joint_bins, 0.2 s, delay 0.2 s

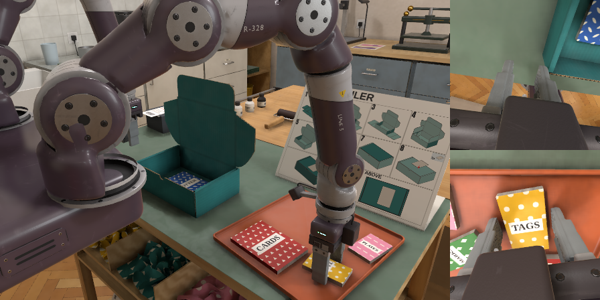R joints 30 54 21 90 -1 14 58, 406 -385 17, 1 -1 -100, -100 -6 -1, 64. L joints 10 26 27 111 2 16 -12, 386 244 130, 1 -1 -100, -1 -100 1, 30. Torso joints 771. Base. Camera -140 -610 524, 67 61 -41, 67 -74 -2

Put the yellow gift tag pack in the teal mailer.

128 128 128 128 128 128 130 117 128 128 128 128 128 128 128 80 128 128 128 128
